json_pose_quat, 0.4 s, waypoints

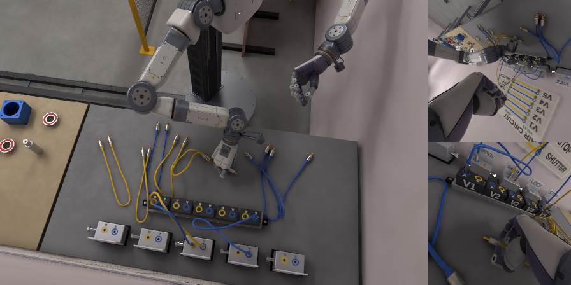R 444 -482 14, 12 -1 -99, 19 -98 3, 7, tips 17 31 106, 18 63 108, 7 43 74, -10 40 66, -21 39 59. L 539 -250 332, 54 -84 4, 72 48 50, 0, tips 14 -46 122, 22 -51 126, 4 -49 125, -13 -51 122, -28 -53 109. Base. Camera 658 -797 1184, -26 29 -92, 76 65 -1
{"right": {"position": [0.444, -0.482, 0.014], "rotation": [0.010, 0.994, 0.095, 0.058], "gripper": 0.007, "thumb": [0.017, 0.031, 0.106], "index": [0.018, 0.063, 0.108], "middle": [0.007, 0.043, 0.074], "ring": [-0.010, 0.040, 0.066], "little": [-0.021, 0.039, 0.059]}, "left": {"position": [0.539, -0.250, 0.332], "rotation": [0.699, 0.482, 0.500, -0.169], "gripper": 0.000, "thumb": [0.014, -0.046, 0.122], "index": [0.022, -0.051, 0.126], "middle": [0.004, -0.049, 0.125], "ring": [-0.013, -0.051, 0.122], "little": [-0.028, -0.053, 0.109]}, "base": [0.000, 0.000, 0.000]}

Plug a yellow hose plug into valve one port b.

{"right": {"position": [0.447, -0.482, -0.008], "rotation": [0.010, 0.995, 0.089, 0.054], "thumb": [0.017, 0.031, 0.107], "index": [0.018, 0.064, 0.108], "middle": [0.007, 0.044, 0.075], "little": [-0.020, 0.039, 0.059]}, "left": {"gripper": 0.001, "thumb": [0.019, -0.068, 0.111], "index": [0.019, -0.035, 0.119], "middle": [0.005, -0.044, 0.122], "ring": [-0.013, -0.052, 0.122], "little": [-0.027, -0.053, 0.109]}}
